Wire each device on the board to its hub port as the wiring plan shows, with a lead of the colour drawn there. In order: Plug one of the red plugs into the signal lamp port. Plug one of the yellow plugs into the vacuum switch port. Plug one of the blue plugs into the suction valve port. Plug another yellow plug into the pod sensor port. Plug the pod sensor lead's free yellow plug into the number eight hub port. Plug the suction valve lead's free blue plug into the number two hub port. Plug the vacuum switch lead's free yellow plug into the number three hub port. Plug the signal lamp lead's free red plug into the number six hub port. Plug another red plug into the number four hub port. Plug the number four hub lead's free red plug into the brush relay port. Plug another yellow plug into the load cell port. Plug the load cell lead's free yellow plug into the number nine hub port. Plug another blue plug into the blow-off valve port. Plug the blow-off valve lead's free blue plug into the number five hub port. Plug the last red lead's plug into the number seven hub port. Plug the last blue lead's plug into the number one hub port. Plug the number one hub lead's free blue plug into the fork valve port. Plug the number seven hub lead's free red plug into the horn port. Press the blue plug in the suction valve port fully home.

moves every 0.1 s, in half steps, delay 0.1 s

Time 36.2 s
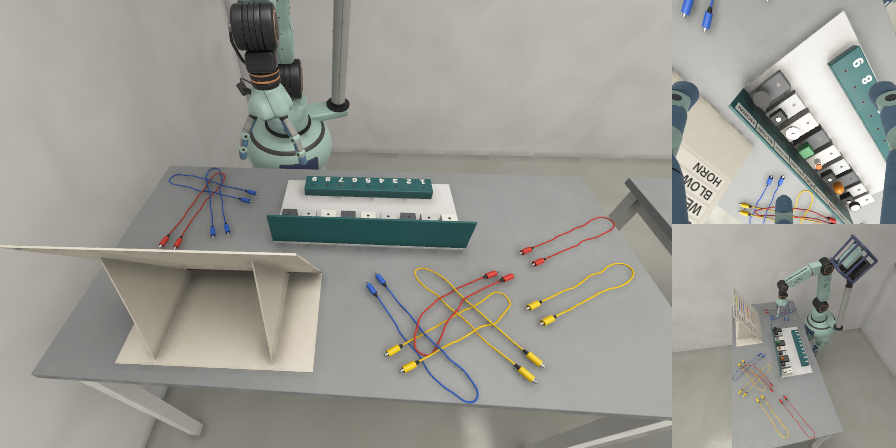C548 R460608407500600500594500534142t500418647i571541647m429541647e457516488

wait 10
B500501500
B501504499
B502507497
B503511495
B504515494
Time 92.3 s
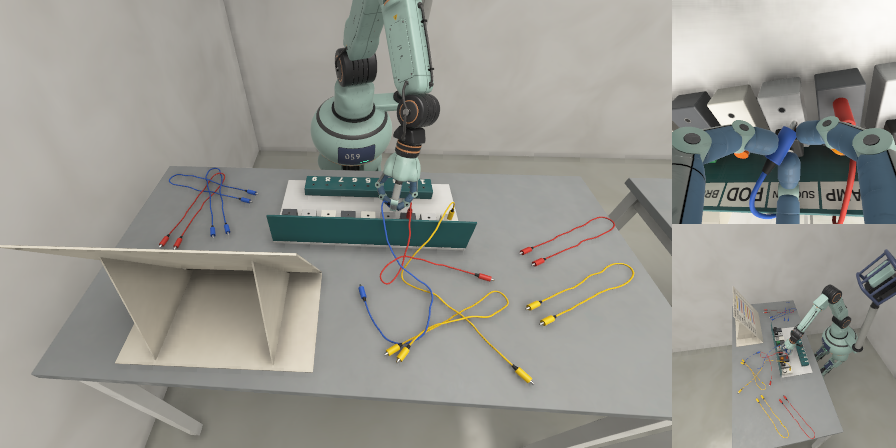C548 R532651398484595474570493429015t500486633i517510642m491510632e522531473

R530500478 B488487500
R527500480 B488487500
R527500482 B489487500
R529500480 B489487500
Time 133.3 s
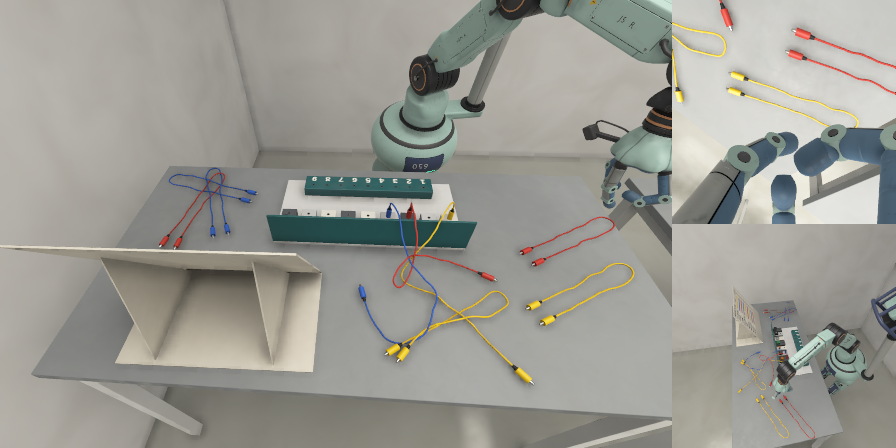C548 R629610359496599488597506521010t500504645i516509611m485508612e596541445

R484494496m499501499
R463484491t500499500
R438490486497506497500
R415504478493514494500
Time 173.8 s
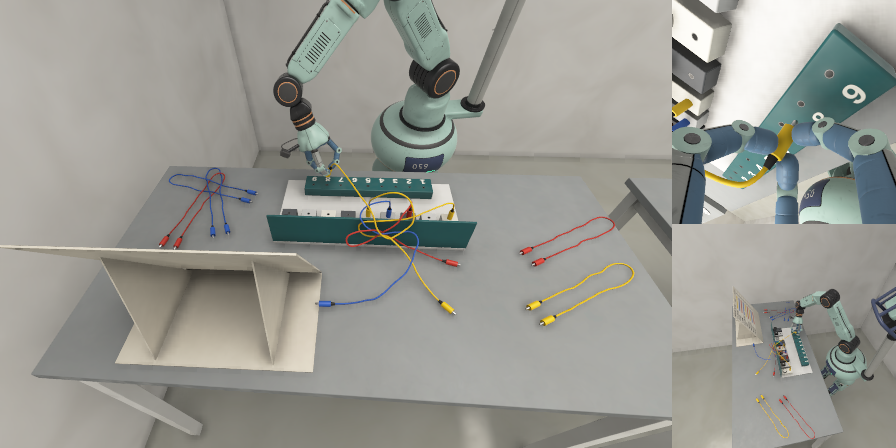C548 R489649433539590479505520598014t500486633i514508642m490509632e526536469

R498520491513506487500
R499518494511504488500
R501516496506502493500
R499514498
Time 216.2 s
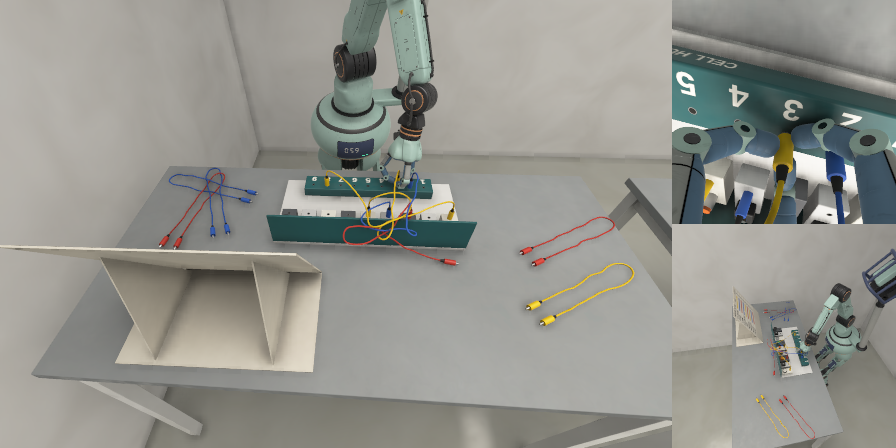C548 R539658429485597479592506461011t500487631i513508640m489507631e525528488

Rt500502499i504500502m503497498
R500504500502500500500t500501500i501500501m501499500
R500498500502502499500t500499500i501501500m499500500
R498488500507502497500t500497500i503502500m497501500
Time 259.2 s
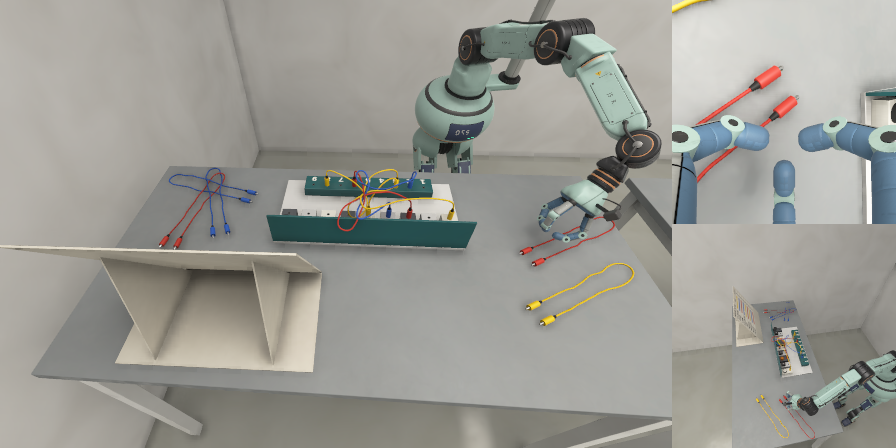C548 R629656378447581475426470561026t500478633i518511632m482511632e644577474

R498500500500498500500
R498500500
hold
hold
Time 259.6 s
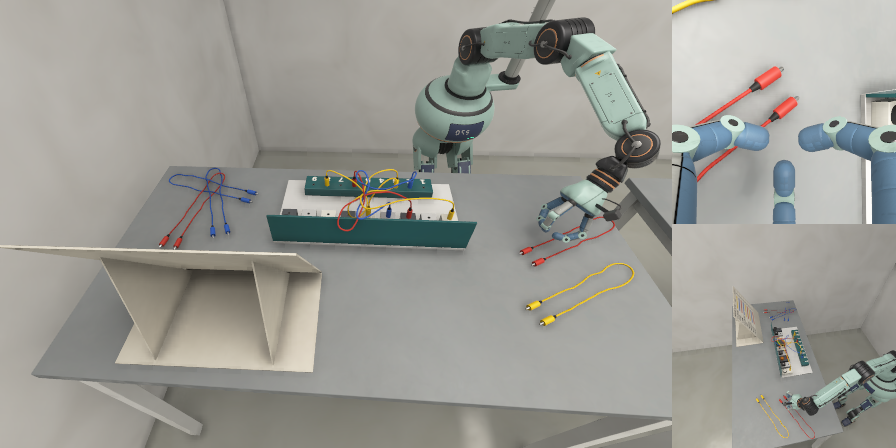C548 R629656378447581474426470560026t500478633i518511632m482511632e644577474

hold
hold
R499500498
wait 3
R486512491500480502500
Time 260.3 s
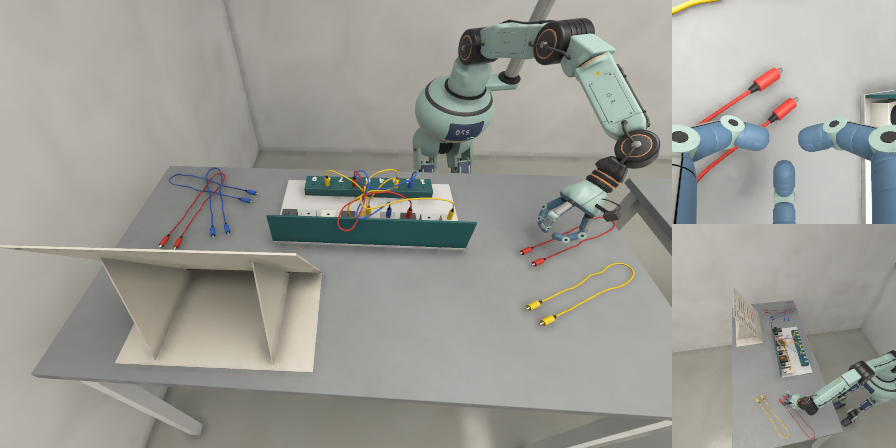C548 R628656378447581474426470560026t500478633i518511632m482511632e644577474

R470524481500458502500
R464528477500448500500
R466526480498452500500
R475532486498470500500
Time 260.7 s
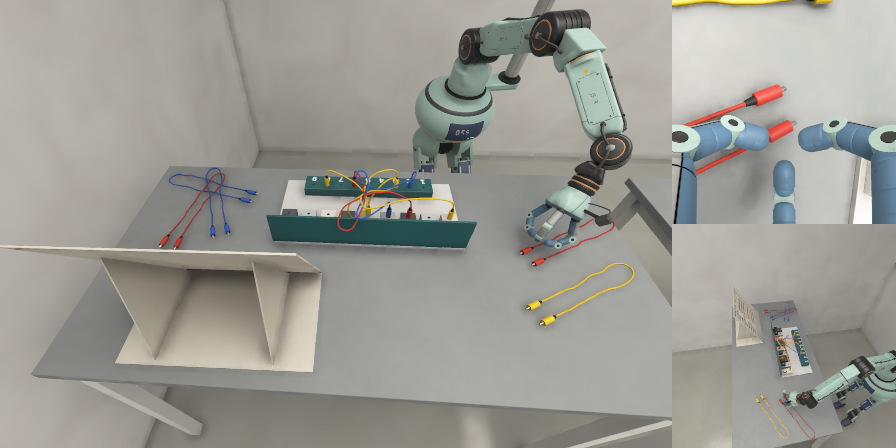C548 R623661373456580460412470536026t500478633i518511632m482511632e640573475

R482534490
R491530494500498498500
R496518499500502498500
R498510501500522500500
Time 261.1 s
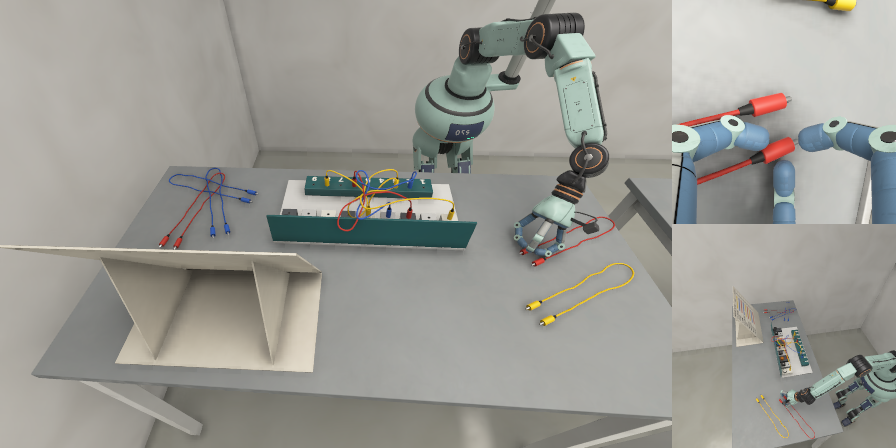C548 R619667371460580456409470529026t500478633i518511632m482511632e636574474

R500504502500544500500
R501504502500556500500
R501504504500554502500
R501508504500534502500
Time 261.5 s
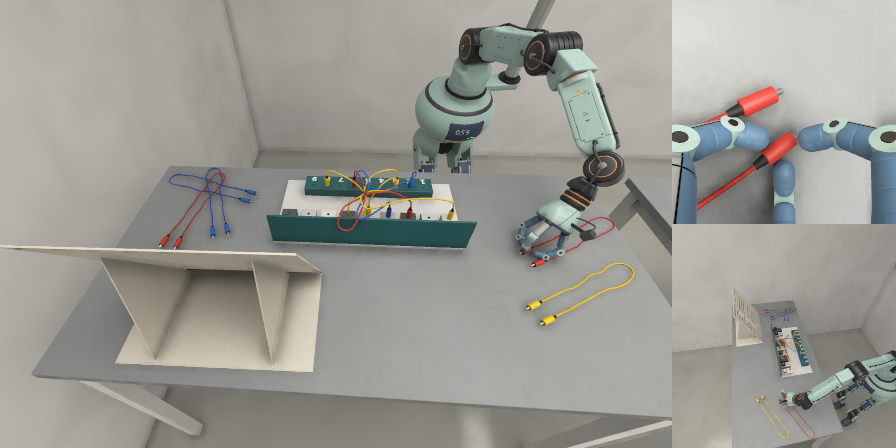C548 R619668372448580470422471556026t500478633i518511632m482511632e639584471

R501510502
R500510502
R498510501
hold
Rm498499501
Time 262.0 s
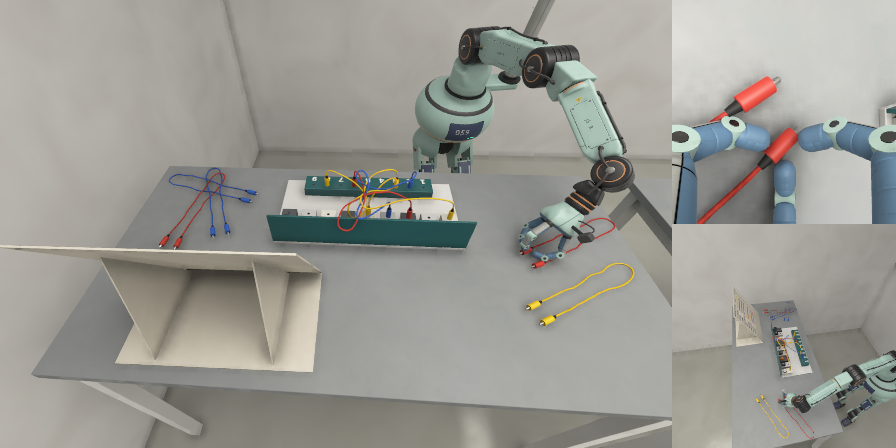C548 R619669373446580475428471563026t500479632i518511632m483511632e640591470

Rt500505500i496497500m503497500
hold
Ri496497500m503497500
Rt500503500i496498500m503497500
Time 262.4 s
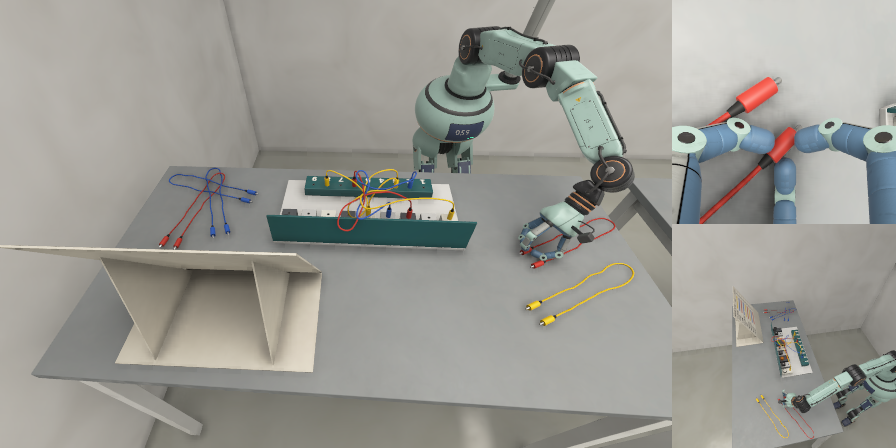C548 R619669373446580475428471563018t500484632i515509632m485510632e640591470

Rt500503501i496498500m503497501
Rt500503501i496498500m503497501
Rt500499500i499500500m500499500
Rt500502498i496498497m503497497
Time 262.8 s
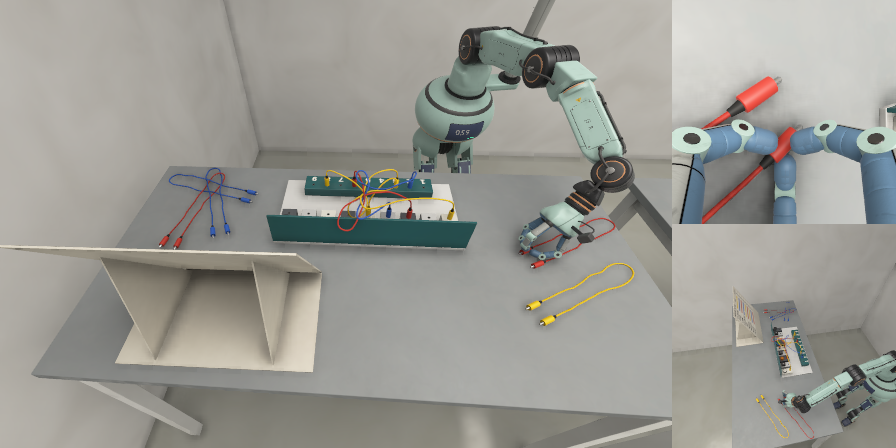C548 R619669373445580475428471563013t500486633i512507633m488508633e640592470

Ri495497496m504497496
R498506500
R498500500t500503498i497498499m504496497
R498492500t500504498m505495496
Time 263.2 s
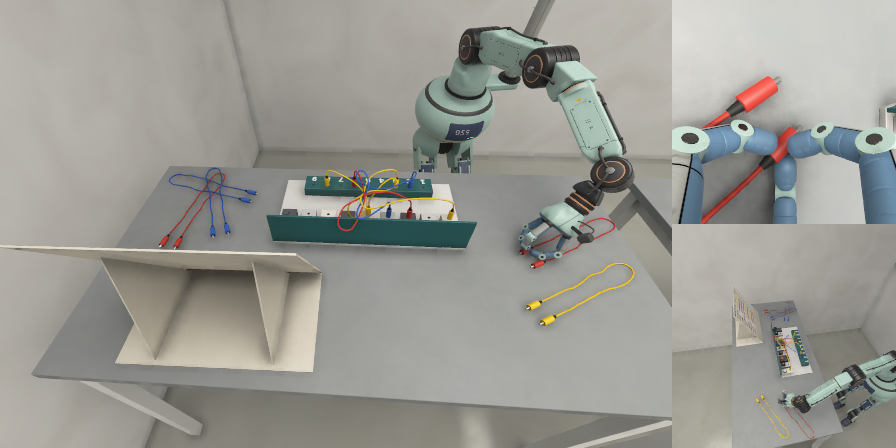C548 R619669373445580476428471563011t500485632i510506630m488508632e640592470

R498478500
R500466500t500504497
R500458500m505495495
R500456500
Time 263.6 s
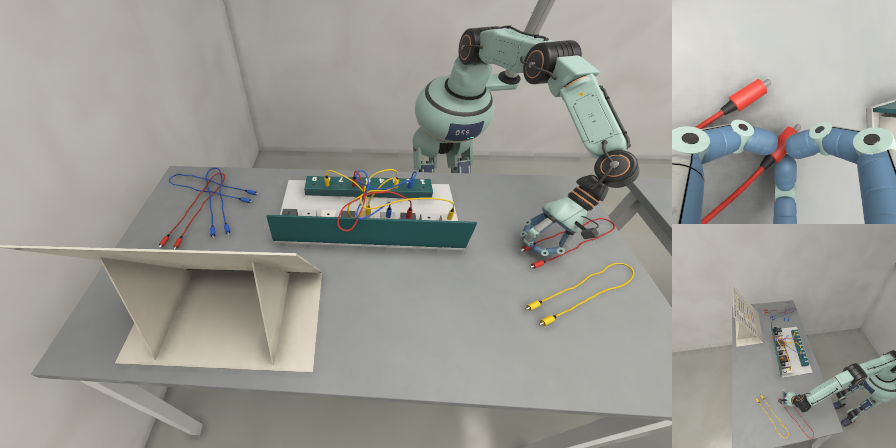C548 R619662373445580475428470563011t500486632i509505631m488508632e640587471

R500472500
R500488500
hold
hold
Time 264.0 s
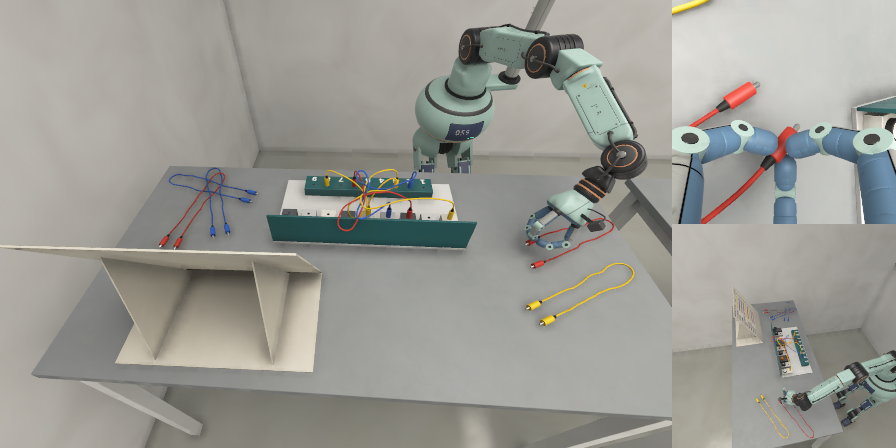C548 R619658373445580475428470563010t500486632i509505631m488508632e640585471

Ri505503503m505494495
Ri503502503
Ri498499501
Ri497498501
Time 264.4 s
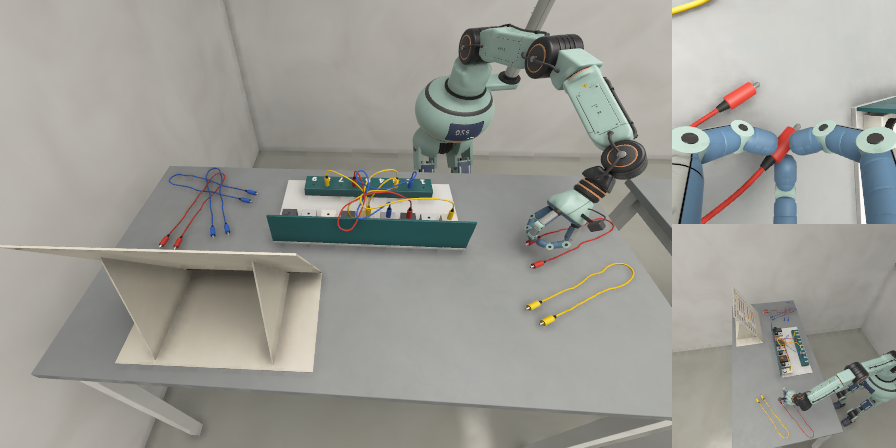C548 R619658373445580475428470563013t500486632i512507633m488508632e640585471

hold
Ri497499500
Ri497499500
hold
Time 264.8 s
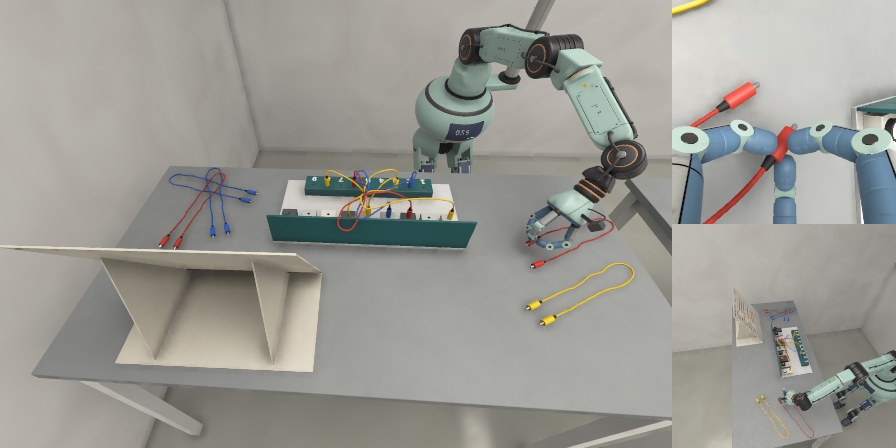C548 R619658373445580475428470563011t500485632i510506634m488508632e640585471

hold
hold
R496476501501502496500i501501503
R488448506500506492500
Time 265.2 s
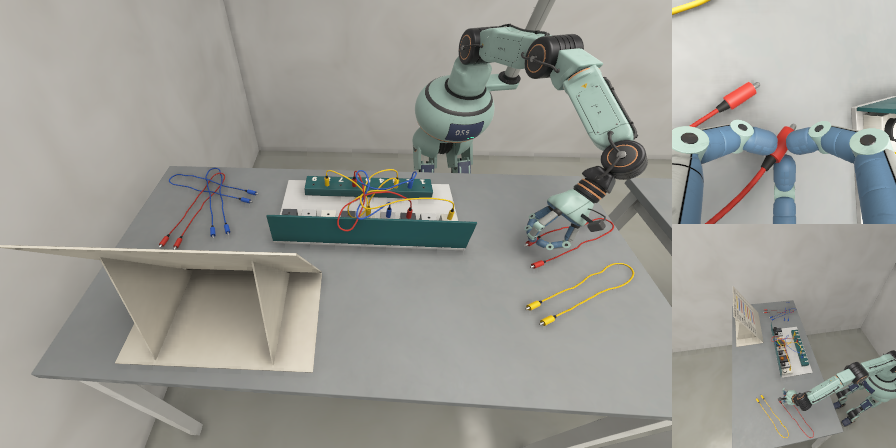C548 R619658373446580476428470563011t500485632i510505635m487508632e640585471

R474430516499512485500
R457422527499516479500i501501503
R438420537498520473500
R424426546499522469500i501501502
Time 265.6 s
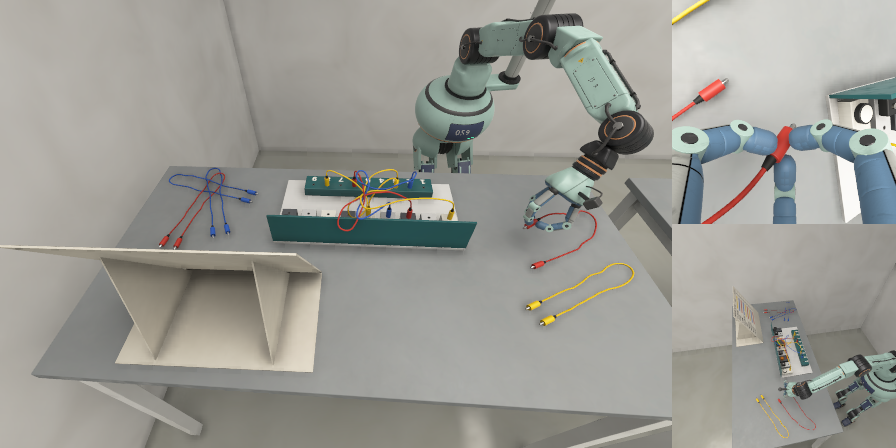C548 R612643377454586479431480570013t500485632i512507639m488508632e635574474

R414436552499524467500
R411448555499524467500
R407458556499524467500
R404464558499524467500
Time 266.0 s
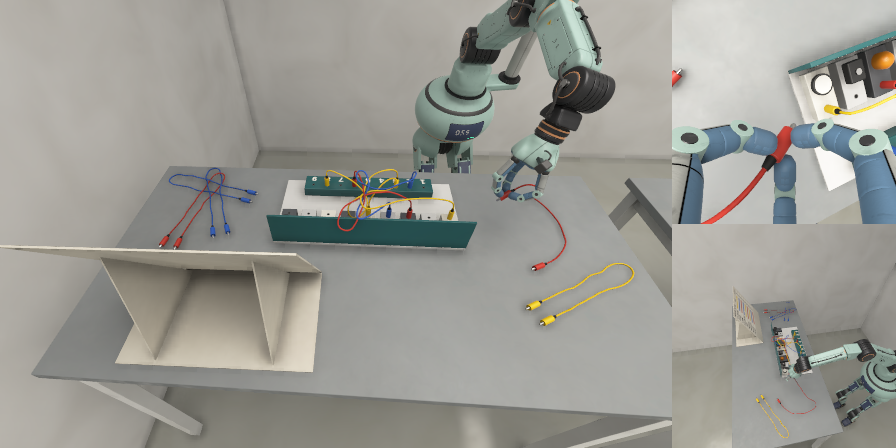C548 R592629390475596485443498582014t500485632i513508640m488508632e619555484

R402470561499524467500
R401476563499524467500
R402482561499524467500
R402490561499524469500
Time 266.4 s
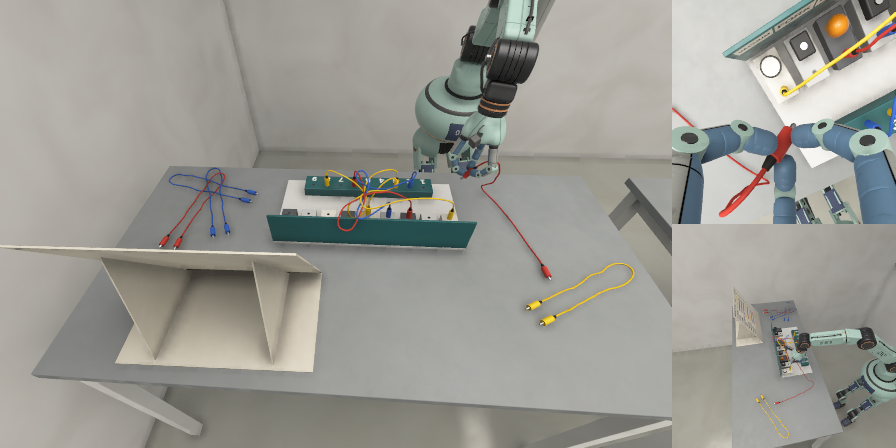C548 R574624402494599486458510590014t500485632i513508640m488508632e608550490

R402498561499524469500
R402506561499524467500
R402516561499524467500
R401528563499524467500
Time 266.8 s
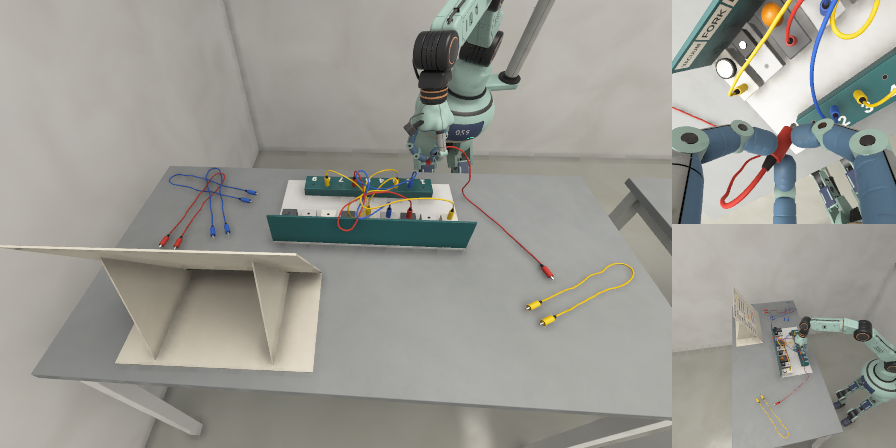C548 R553624415515598484479519596014t500485632i513508640m488508632e593550496

R408544559499524469500
R418562553499522471500
R437576541499518477500
R459580527500512484500
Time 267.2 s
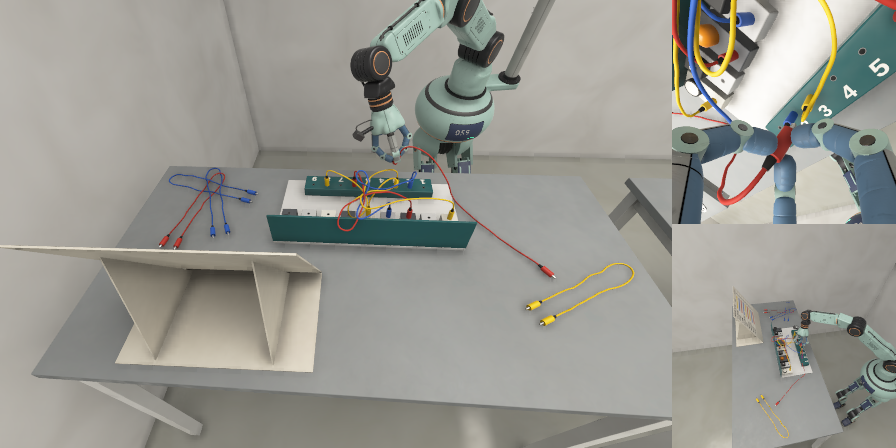C548 R535635427534592479500522598014t500485632i513508640m488508632e576559499

R478574515500506492500
R490558506
R500530502
R500512500
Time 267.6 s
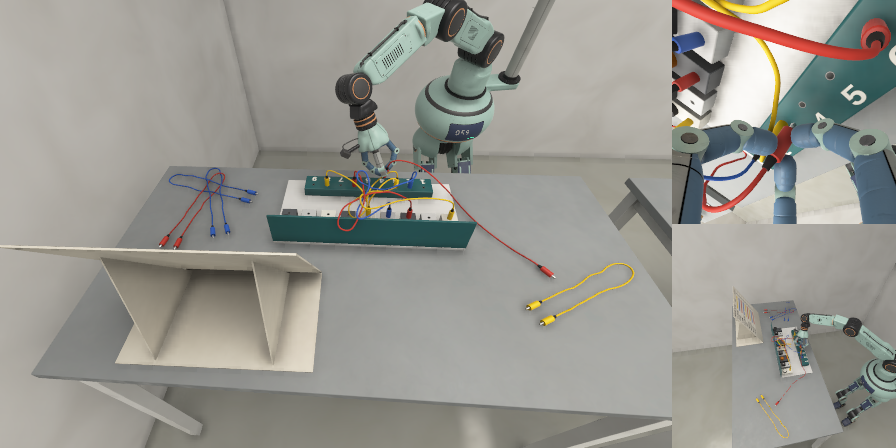C548 R531649430538590478505522597014t500485632i513508640m488508632e569568499

hold
hold
R501512496507502496500
R500524490512504493500
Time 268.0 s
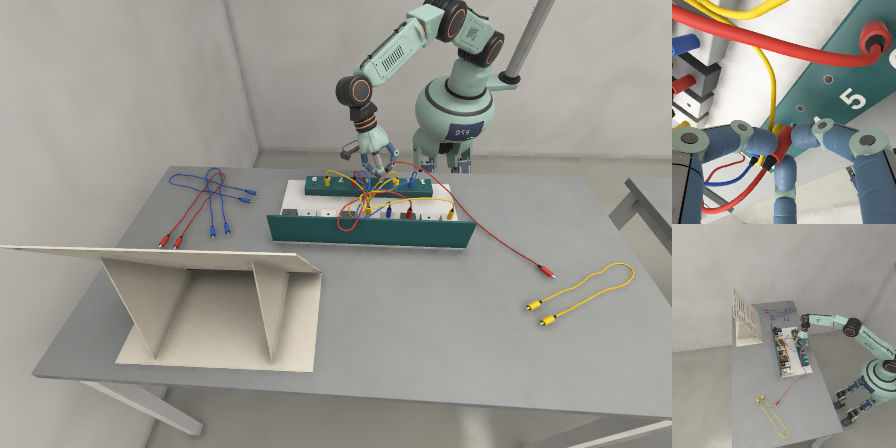C548 R531649430538590478505522598014t500485632i513508640m488508632e569569499

R500524492510502494500
R500518498
R500512500
R498510501500500502500
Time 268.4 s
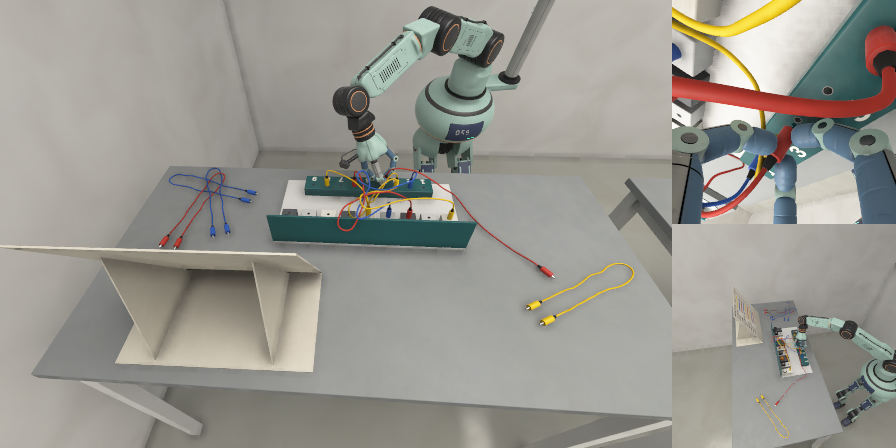C548 R531654429541590483507516599014t500485632i513508640m488508632e566576497

R493506503503500505500
R491502504506500510500
R493502504507500514500i501500501
R493500504509500516500
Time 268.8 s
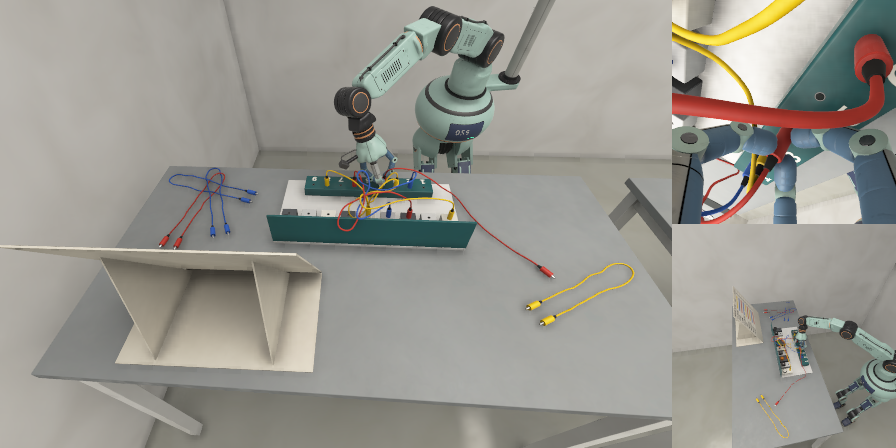C548 R529655429536592485506513599014t500485632i513508640m488508632e567576496

R495500503510500519500
R498500501510500519500
R500500500507500512500
hold
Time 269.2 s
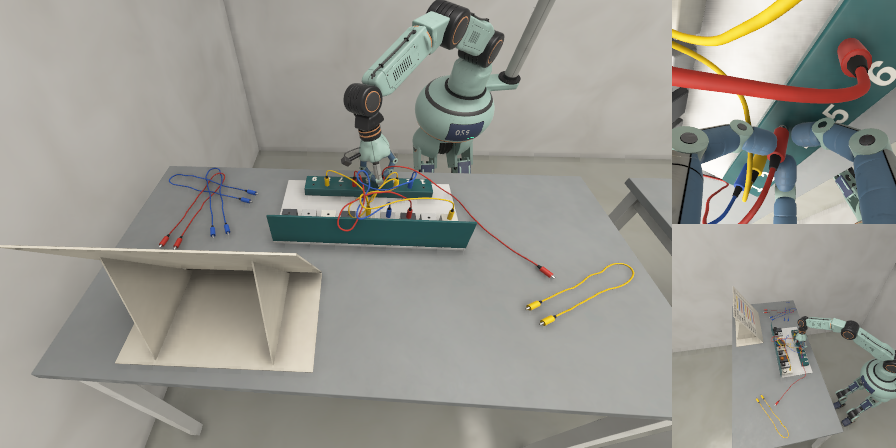C548 R528655430525597492505508600014t500485632i514508641m488508632e571572495

hold
R502502499503500503500
R503504497507500506500
R502506499
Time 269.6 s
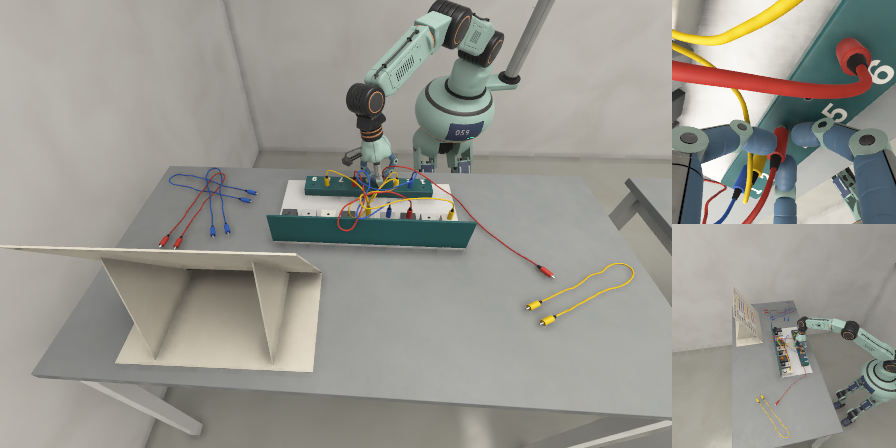C548 R529655430522597494505505600014t500485632i514508641m488508631e572572494

R502510500
R500510502502500500500
R500512502
hold
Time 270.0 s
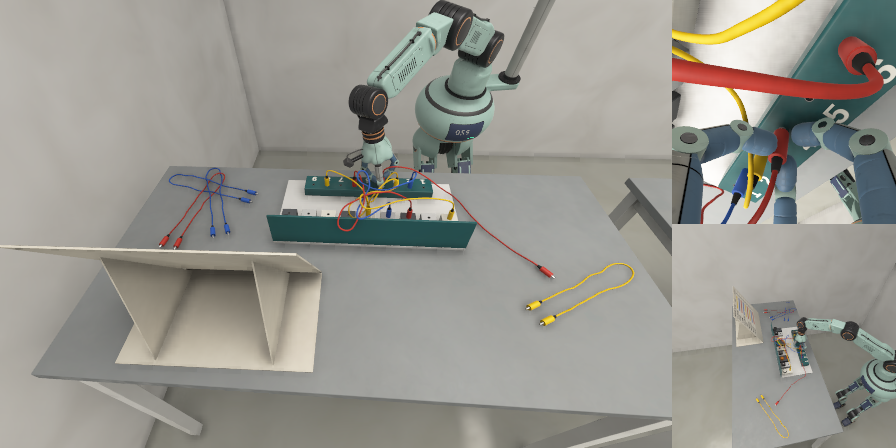C548 R529656430521598496504503600014t500485631i514508641m489508630e572572494

R500506500
hold
hold
R502506499504500509500
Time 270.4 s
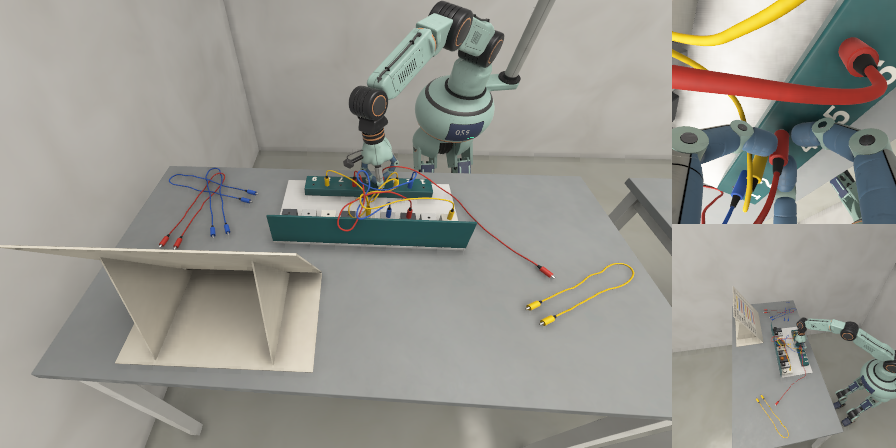C548 R529657430521598496504503600014t500485631i514508641m489508630e572573494

R506508499509500516500
R506508499507500512500
hold
hold
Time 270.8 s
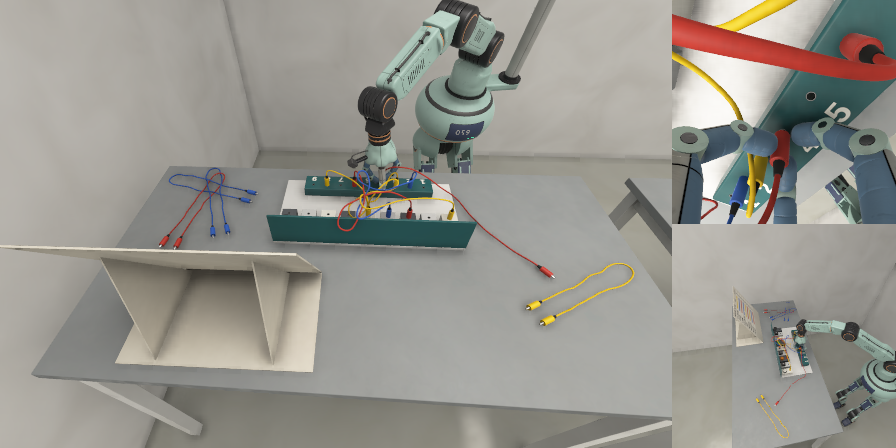C548 R530657430513599500504500600013t500485631i514508641m489508630e575570493

R500502500t500495502i502502491m494502503
R502498499498500500500t500494503m492502504
R502488499496500501500m492503504
R502478499495502503500t500498501m497501502
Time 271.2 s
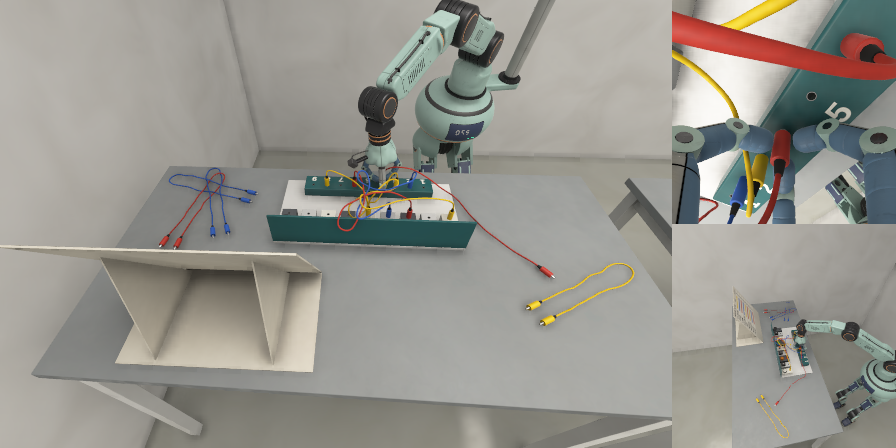C548 R530657429513599499504500600020t500481633i515509633m484509633e576570493

R502472499495502505500m500500499
R500470498493500504500t500501499m501500499
R500482498m501500499
R500494500
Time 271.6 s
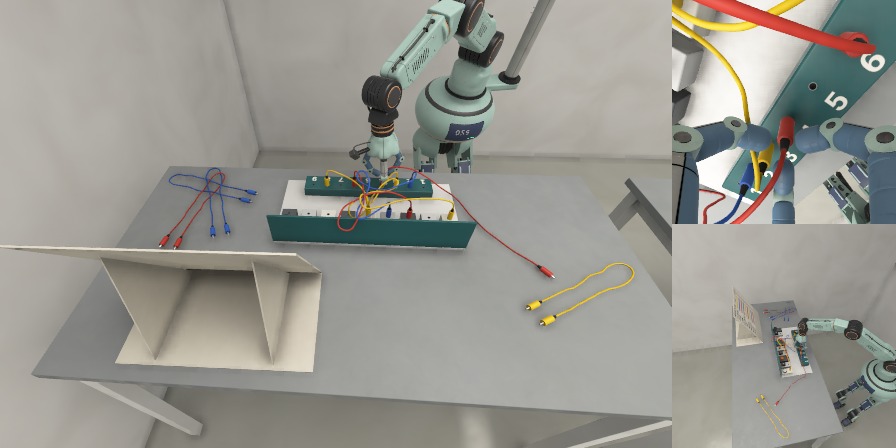C548 R530651429510599494505505600023t500481633i516510632m483510633e578563495

hold
hold
Rt500505500i496497500m504498500
R498500500498500500500
Rt500505500m504498500
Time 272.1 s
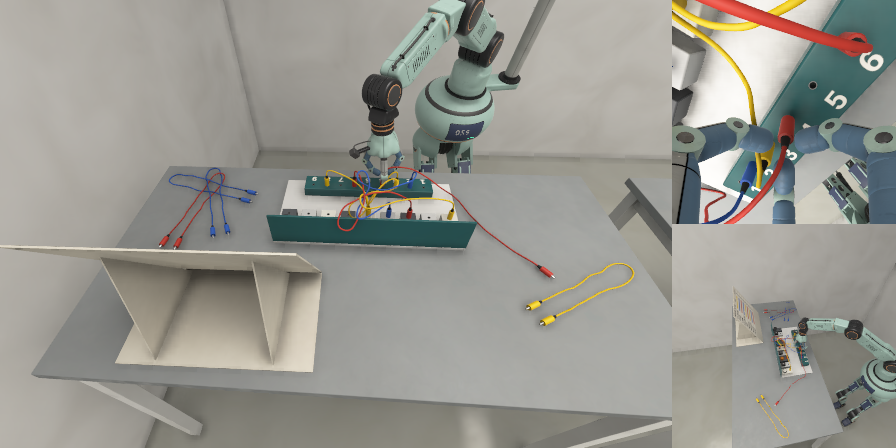C548 R530651429511599494505505600018t500483633i514508632m485509633e578563495

Rt500504500i496498500m504497500
R500502500t500504500i496498500m504497500
R500506500t500504500i496498500m504497500
R500512500t500504500i496498500m505498500
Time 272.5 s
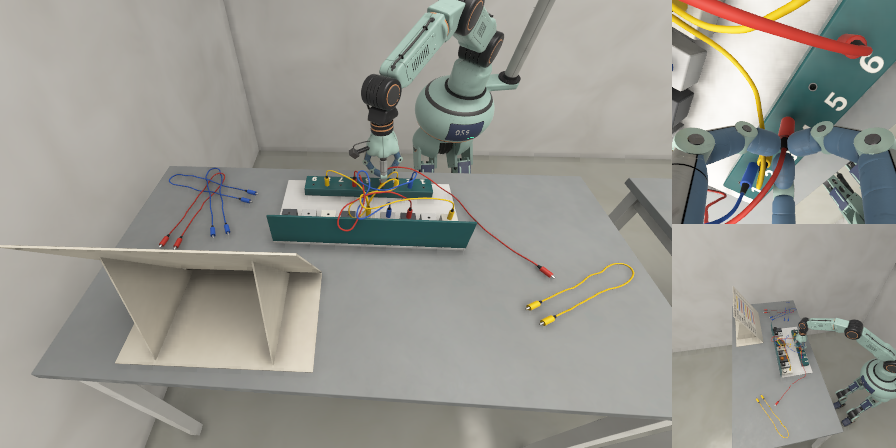C548 R530651429511599494505506600007t500489633i510506632m489506633e578563495

R500516500t500505500i496498500m505498500
R500514500t500501500i499500500m501500499
R500516500t500504497i494496496m506497495
R500518500t500507494i490494492m511494491
